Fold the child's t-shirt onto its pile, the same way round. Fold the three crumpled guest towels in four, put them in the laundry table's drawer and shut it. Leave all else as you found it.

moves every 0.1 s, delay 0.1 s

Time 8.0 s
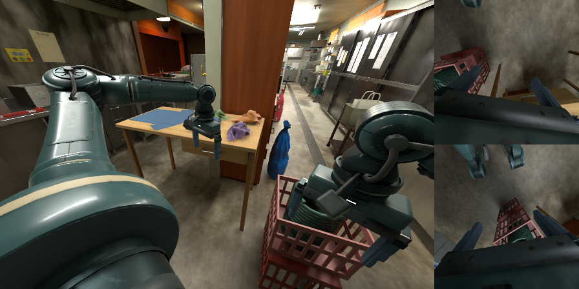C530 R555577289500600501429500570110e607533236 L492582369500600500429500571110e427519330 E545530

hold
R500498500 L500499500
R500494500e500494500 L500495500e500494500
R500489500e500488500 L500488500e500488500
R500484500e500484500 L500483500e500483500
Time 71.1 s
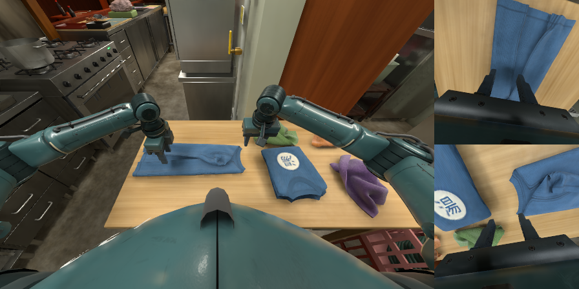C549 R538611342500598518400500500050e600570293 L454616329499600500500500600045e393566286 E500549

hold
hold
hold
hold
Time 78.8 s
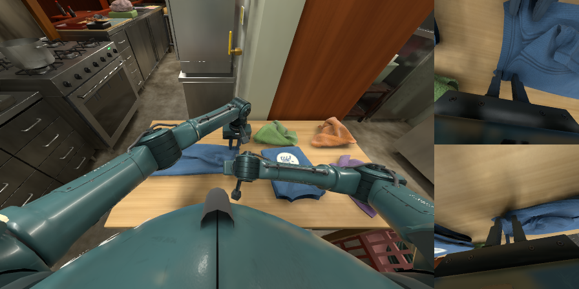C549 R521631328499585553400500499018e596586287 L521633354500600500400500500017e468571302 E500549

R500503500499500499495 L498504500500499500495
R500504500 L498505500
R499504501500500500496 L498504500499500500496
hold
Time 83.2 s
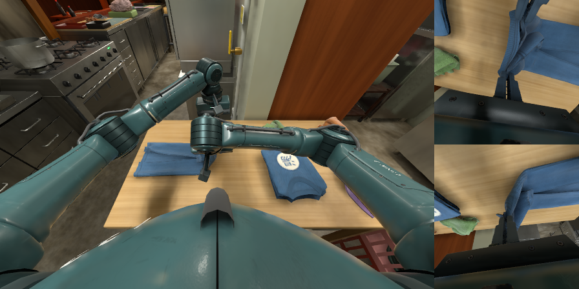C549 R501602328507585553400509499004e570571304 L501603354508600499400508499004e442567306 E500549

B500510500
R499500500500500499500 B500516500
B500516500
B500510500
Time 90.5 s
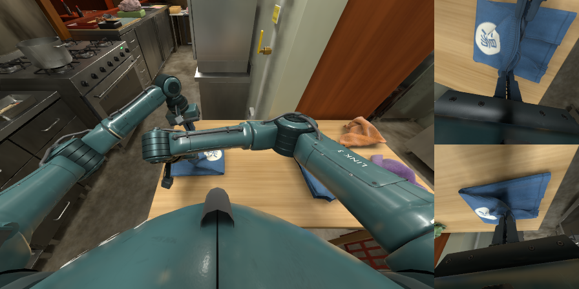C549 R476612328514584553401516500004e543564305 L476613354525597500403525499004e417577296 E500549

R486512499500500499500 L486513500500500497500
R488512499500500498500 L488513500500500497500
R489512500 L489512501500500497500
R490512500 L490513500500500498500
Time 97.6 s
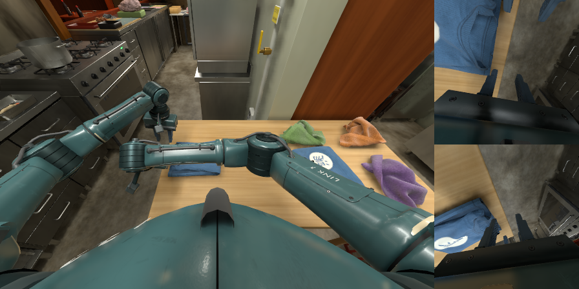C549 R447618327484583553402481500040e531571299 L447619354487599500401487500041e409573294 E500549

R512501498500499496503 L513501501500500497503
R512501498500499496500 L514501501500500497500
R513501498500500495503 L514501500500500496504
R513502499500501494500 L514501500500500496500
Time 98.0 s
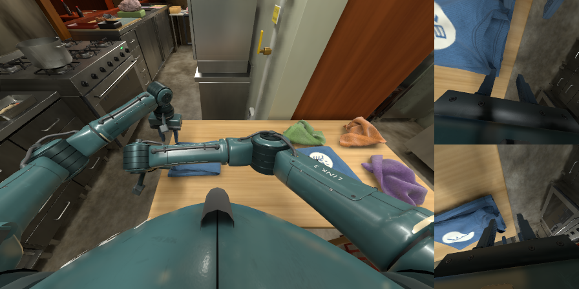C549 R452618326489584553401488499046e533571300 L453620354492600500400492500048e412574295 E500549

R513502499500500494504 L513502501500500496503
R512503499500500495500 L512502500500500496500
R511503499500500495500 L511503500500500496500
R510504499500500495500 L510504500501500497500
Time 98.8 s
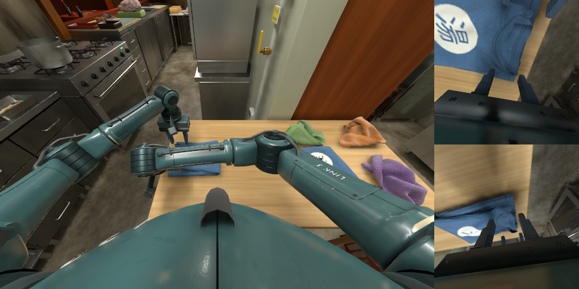C549 R461623326500585553400500499050e536572301 L461624354500600500400500500051e416577295 E500549

R504511501 L504511500
R503510501 L503511500
R502509501 L502510500
R501505501
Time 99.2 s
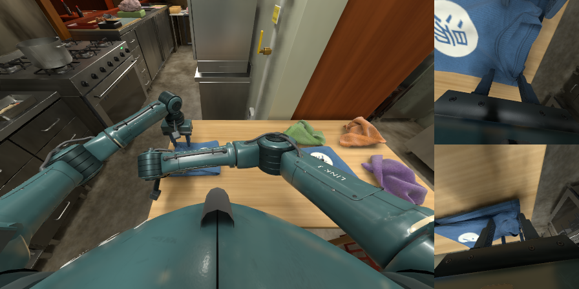C549 R463627326500585553400500499050e538574300 L463628354500600500400500500051e417579295 E500549

hold
L500500500
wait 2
R500502501 L500502500
R500503501 L500504500
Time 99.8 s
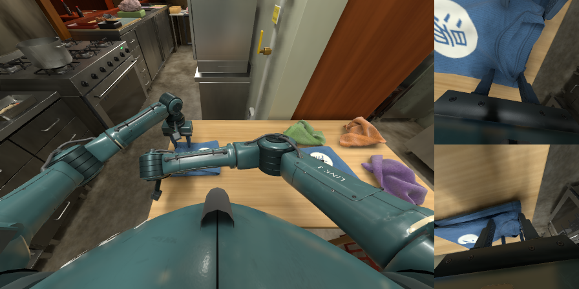C549 R463628326499585553400500499050e538574300 L463629354500600500400500500051e417579295 E500549

R500503502 L500504500
R500503502 L500504500
R500503502 L500505500
R500503502 L500505500
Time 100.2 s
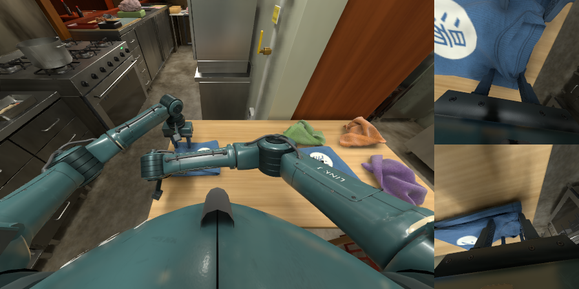C549 R463629327500585553400500499050e538575300 L463631354500600500400500500051e418580295 E500549

R500503502 L500504500
R500503502 L500504500
R500503502 L499504500500500500500
R500503502 L499504500
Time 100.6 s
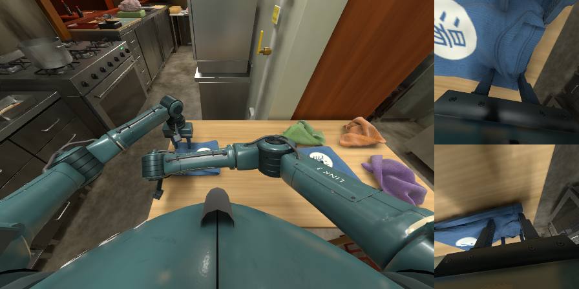C549 R463630328499585553400500499050e538575300 L463631354500600500400500500051e418580295 E500549

L500505499
R500503501
R500503502
R500503502
R500504502 L499505500
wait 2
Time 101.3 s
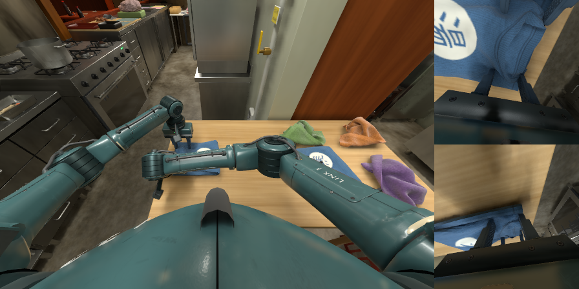C549 R463630328500585553400500499051e537575300 L463631355501600500400501500051e417580295 E500549

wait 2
R500504502499500500496 L500505500500500500496
R501504502
hold
R501504502500500501500
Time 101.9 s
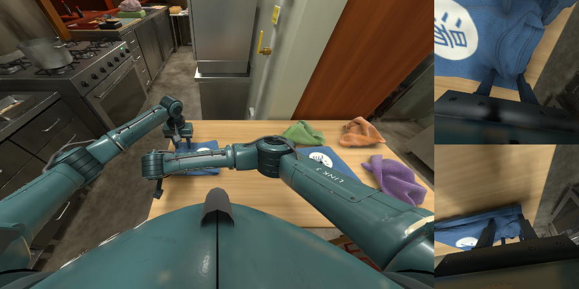C549 R463630328500585553400501499047e537575300 L463631355501600501400501500047e417580295 E500549

R501504502500500501495 L499506499499500501495
L500505499
R501504501499500500495 L500505500500500501494
hold
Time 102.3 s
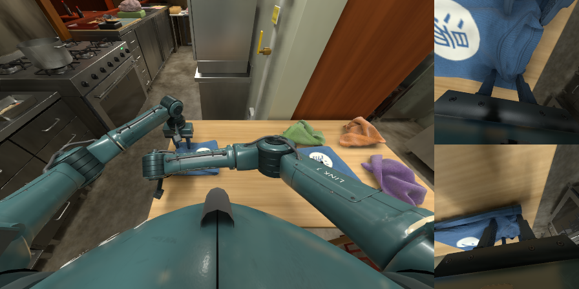C549 R463630329500585553400501499037e537575300 L463631355501600501400501500037e418580295 E500549

R501504501500500501497
L499506499
R500505501499500500497 L499505499499500500495
R500505501499500500500 L500505499
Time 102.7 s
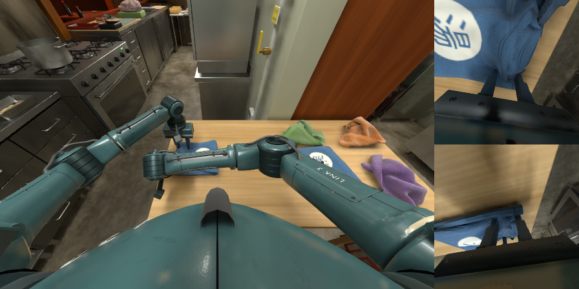C549 R463630329500584553400501499032e538575300 L464631354501600501400501500033e418580295 E500549

R500504501499500501497 L499506500500500501497
hold
R500505501499500501496 L499505499499500500496
hold
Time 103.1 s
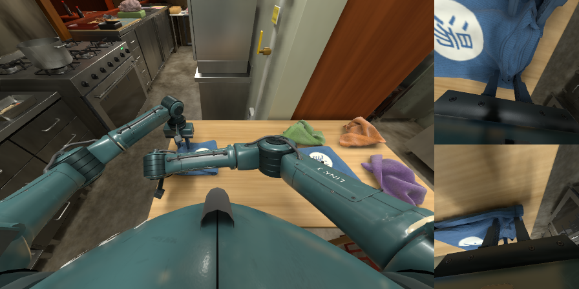C549 R463630329500585553400500499026e538575300 L464631354501600501400501500027e418580295 E500549

R501504501500500500495 L499506500499499501494
L500506500
R501504500499500501494 L500506499500500501494
R501505501 L500505499
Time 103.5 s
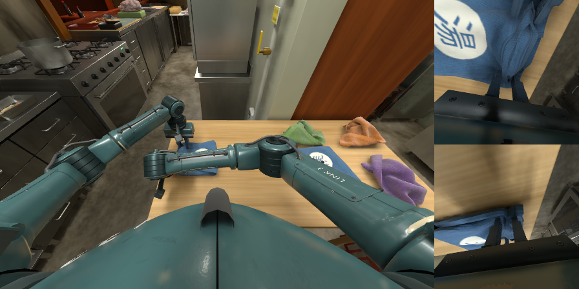C549 R464630329500584554400500499017e539575300 L464631355501600501400501499017e418580295 E500549

R500505501499500500500
hold
R501504500499500500494 L500506500499500500493
hold
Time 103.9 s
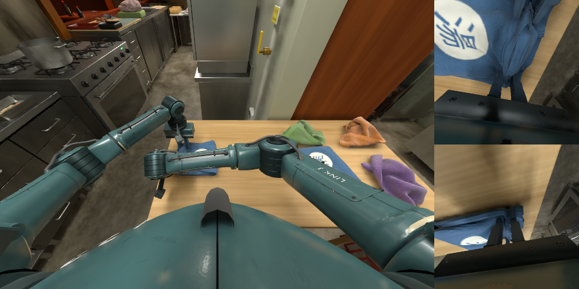C549 R464630329500585553400500499012e539575300 L464631355501600501400501499012e418580295 E500549

R501505501500500500496 L500505499500500500495
hold
L501505499499500500495
R502505501 L501505500499500500495
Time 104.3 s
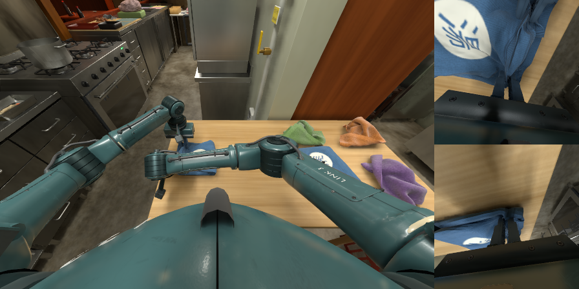C549 R464630329500584554400500499008e539575300 L464631354501600501400501499008e418581295 E500549

L502505500
hold
hold
hold
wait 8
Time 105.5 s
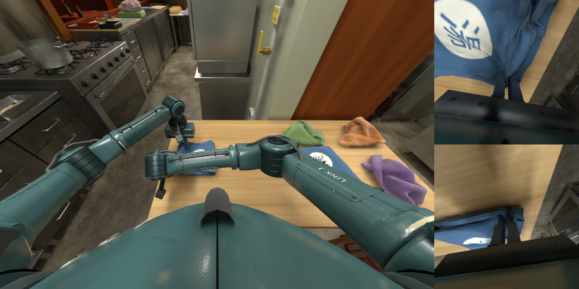C549 R464630329499584554400500499008e539575301 L465631355501600501400501499008e419581295 E500549

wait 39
L501506499
hold
L500505499
hold
hold
hold
hold
hold
hold
hold
hold
hold
hold
hold
hold
hold
hold
hold
hold
hold
hold
hold
hold
hold
hold
hold
hold
hold
hold
hold
hold
hold
hold
hold
hold
hold
hold
R503501501 L501501500
R504497501 L502497500
R504493501499501500500 L503492500
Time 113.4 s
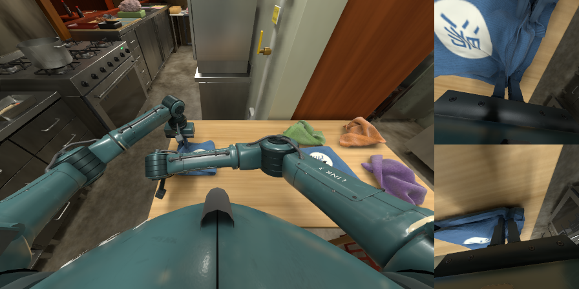C549 R465629329500585553400500499007e540575301 L465631354501600500400501499008e419580295 E500549

R503489501 L504488500500501501500
R504486500499500500500 L504486500
R505486500499500500500 L504486500
R505485500 L505485500
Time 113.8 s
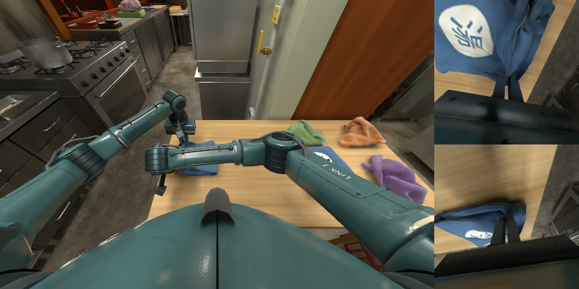C549 R467624329500585552400500500007e542573302 L467625354500600500400500500008e419578296 E500549

R507485500 L506485500
R508485500 L508485500
R508485500 L509485500
R509485500e508491505 L509485500
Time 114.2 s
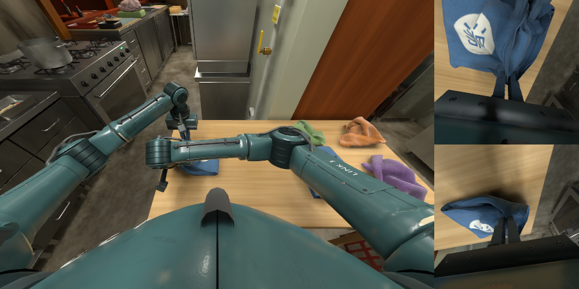C549 R470617328500585552400500500007e545571304 L470618354500600500400500500008e421576298 E500549

R510486500 L509486500
R510487500 L510487500
R510488500 L510488500
R510489500 L509489500
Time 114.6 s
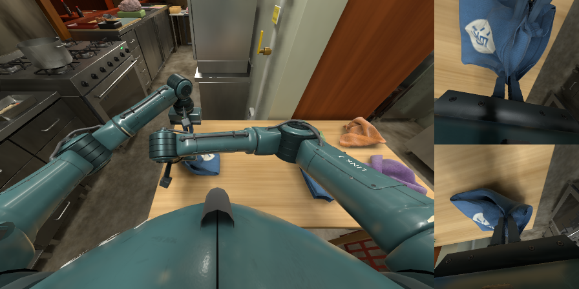C549 R474611328500585552400500500007e549568306 L474612354500600500400500500008e424574300 E500549

R510490500 L509490500
R508492500 L509492500e506492506
R507494501 L507493500e503491505
R504496500 L504496500
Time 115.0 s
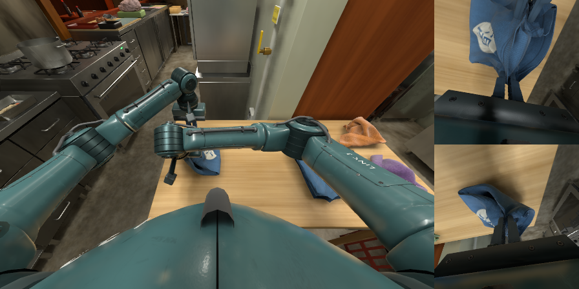C549 R478607329500585552400500500007e553566307 L478608354500600500400500500008e427571302 E500549

R501499500
hold
hold
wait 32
R506494499 L505494501e503491505
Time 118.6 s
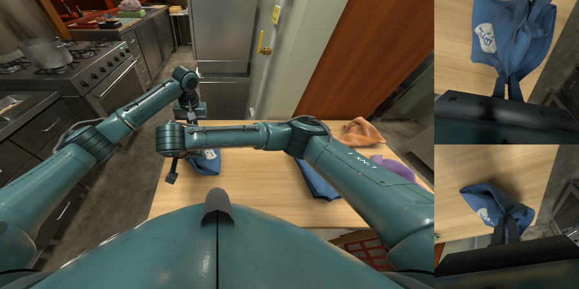C549 R479607329500585552400500500007e553566307 L478608354500600500400500500008e427571303 E500549

R511487498501500500500 L511488501e506485508
R515484498 L515484501e509484508
R516484499 L516483500e511484508
R516484500 L516483499e510484507
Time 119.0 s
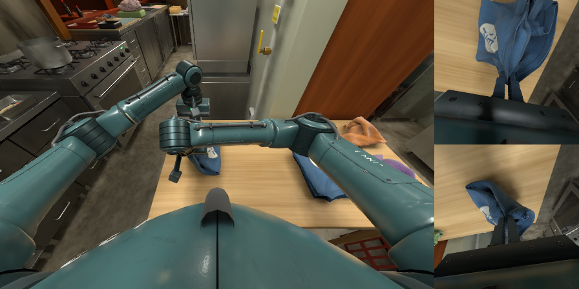C549 R484601328500585553400500500007e559564308 L483603355500600500400500500008e430564306 E500549

R516485499e514484504 L516485499e510485506
R515487498e514479505 L515487498e509485505
R513489498e512484503 L513489498e507486504
R510492498e509490501 L510492498499500500500e507490503
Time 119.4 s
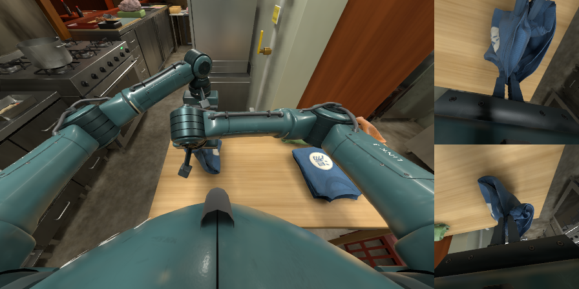C549 R490595327500585553400500500007e565557309 L490596354500600500400500500008e434557308 E500549

R508494498e507491501 L507495498
Re505493501 L504498498
hold
R500500500
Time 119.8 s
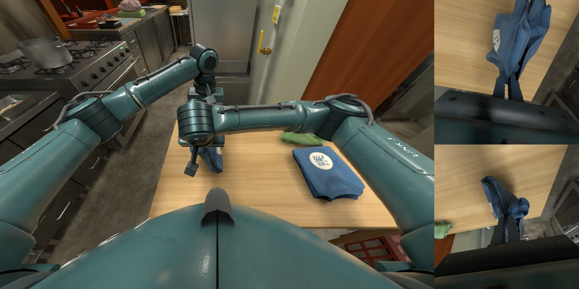C549 R493593327500585553400500500007e567554310 L493594353500600499400500500008e435556309 E500549

hold
hold
R500497500e499498500 L500496500e500496500
R500490500e499491500 L500490500e500489500
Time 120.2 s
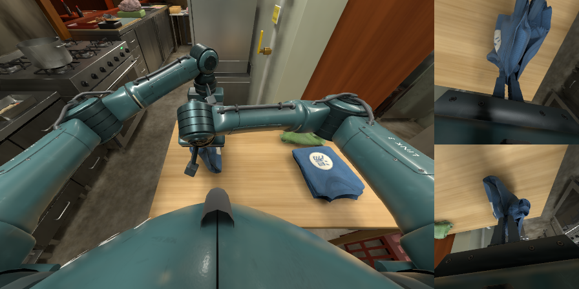C549 R493593327500585553400500500007e567554310 L493594353500600499400500500008e435556309 E500549

R500482500e499483500 L500482500e500482500
R500476500e499478500 L500476500e500478500
R500474499e499477500 L500474500e500477500
R500476499e499477500 L500476500e500477500
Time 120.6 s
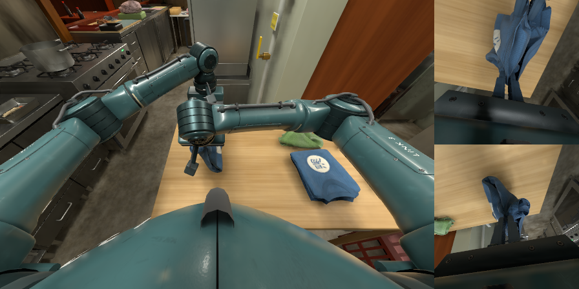C549 R493592327500585553400500500007e567552310 L493593353500600499400500500008e435554309 E500549

R500479500e499478500 L500479500e500478500
R500480500e500479500 L500480500e500479500
R500480500e500480500 L500480500e500480500
R500481500e500481500 L500480500e500480500
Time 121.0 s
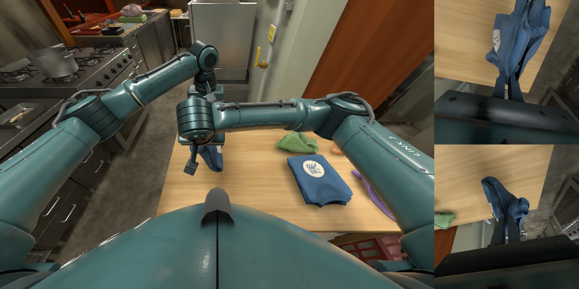C549 R493591326500585553400500500007e567552310 L493593353500600499400500500008e435554309 E500549

R500483500e500482500 L500483500e500482500
R500489500e500485500 L500488500e499485499
hold
hold
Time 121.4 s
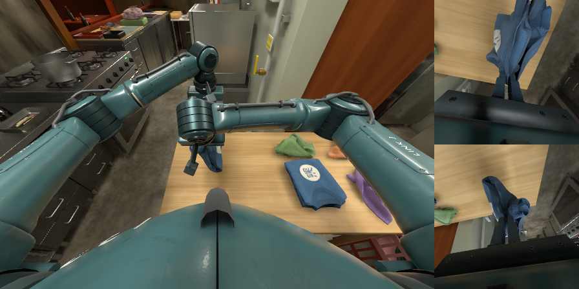C549 R493593326500585553400500500007e567554310 L493594353500600499400500500008e435555309 E500549

hold
hold
L500499500
R500499500
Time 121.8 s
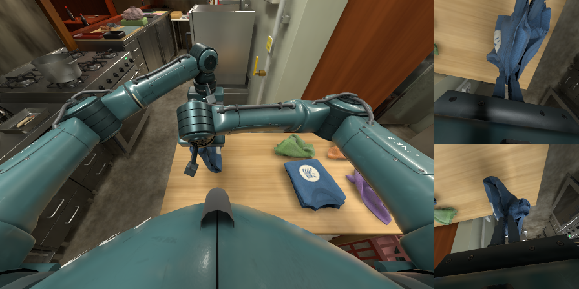C549 R493593326500585553400500500007e567554310 L493594353500600499400500500008e435555309 E500549

R502498500500498500500 L499499500501497500500
R504498500500495500500 L499499500501494500500
R505498500500492500500 L498499499500492500500
R505499500500491500500 L498499499500492501500
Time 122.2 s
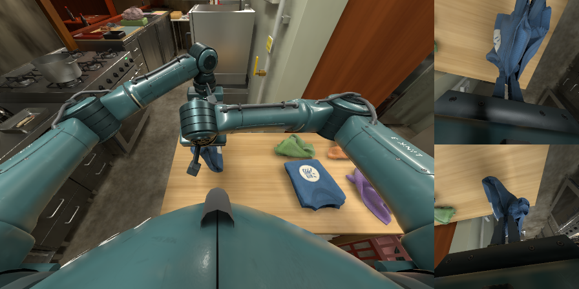C549 R494592327497585553400500495007e570553309 L493594353500600500400500494008e435556308 E500549

R506500501500490500500 L497500500500491501500
R506500501500490500500 L497500499500489500500e496496500
R507500501500489500500 L497500499500488500500
R507500501499488500500 L496499499500488500500e495495500
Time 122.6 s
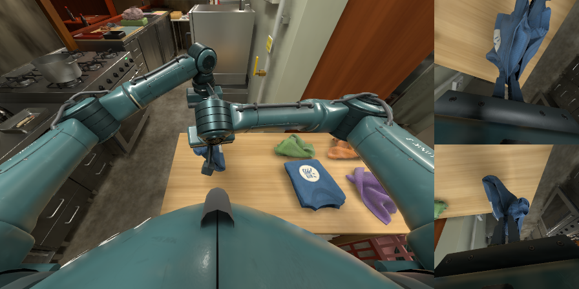C549 R497592327489585552402500479007e578553308 L491594353499600500402499479008e433555308 E500549

R508500501499488500500 L497500498500488500500e494497499
R508500501500488500500 L497500498500487500500
R508500502500487500500 L497500497500486500500
R508500503500486500500 L496500497500486500500
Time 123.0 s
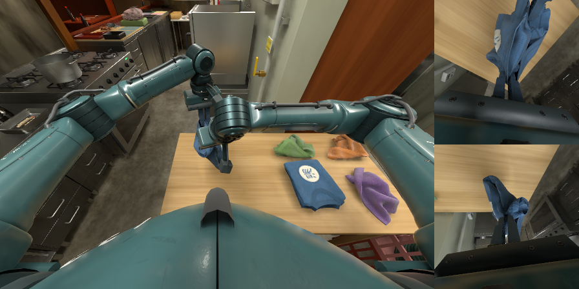C549 R500593327480585549408500461007e587553305 L490594352499600500408499461008e431555308 E500549

R508500503500486500500 L496500497500485500500
R508500503500485501500 L497500497500485500500e494498499
R508500503500485501500 L498499496500485500500e492493499
R508500504500485500500 L497499495500485500500e492494499
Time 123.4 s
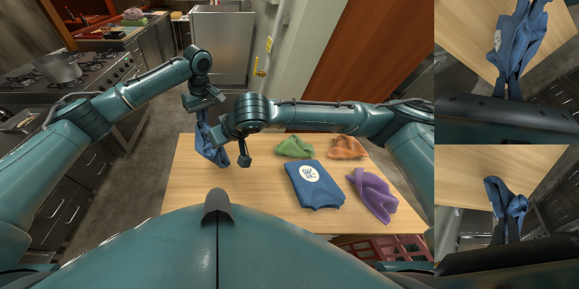C549 R504592329469585543419500442007e597553301 L488594351499600500419500441008e429554308 E500549

R508500504500485500500 L497500495500485500500
R508500505500485500500 L498500495500484500500
R508500505500485500500 L499500495500484500500
R507500505500485500500 L498500494500485500500
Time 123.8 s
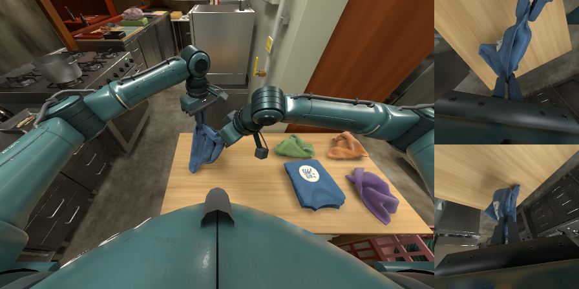C549 R508592331460585535434500425007e604552297 L488594348499600500435500424008e427555307 E500549

R506500505499485500500 L498500494500485500500e495499499
R506500506500485500500 L499500494500484500500e495493500
R506499506500484500500 L500500494500484500500e494494499
R506500505500485500500 L500499493500485500500e496498499
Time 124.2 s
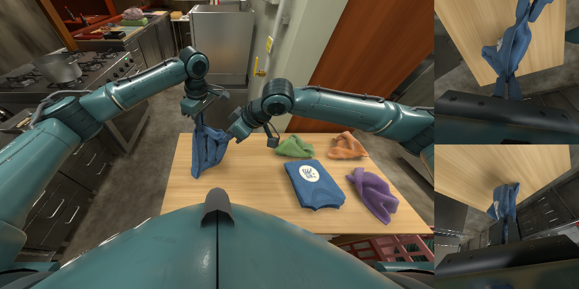C549 R510592333453585525453500411007e607552294 L487594346499600500454500411008e425553307 E500549

R505500506500486500500 L500499493500486500500e497501499
R505500506500486500500 L501500493500486500500e498502499
R504500505500486500500 L501500494500486500500
R504500505500486500500 L501500494500486500500
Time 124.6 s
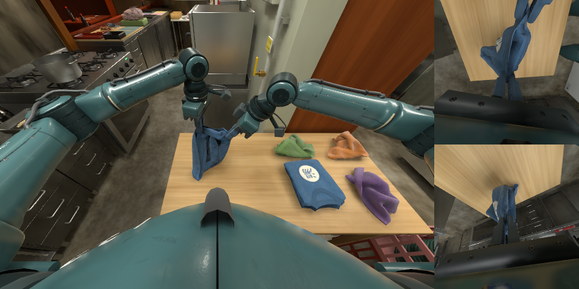C549 R513592336449585514474500403007e607552294 L487594343499600501475500403008e423554306 E500549

R503500505500487500500 L501500494500487500500
R503500505500488500500 L502500494500488499500
R503500505500488500500 L502500495500488499500
R502500505500489500500 L502500495500489500500
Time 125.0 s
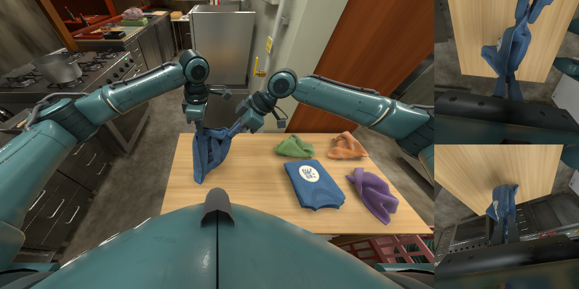C549 R514593338447585503493500400007e605553295 L488594340500600501494501400008e423555306 E500549

R502500504500490500500 L502500495500490500500
R502500504500491500500 L502500495500491500500
R501500503500492500500e495498504 L502500496500491500500
R501500503500493500500 L502500497500492500500
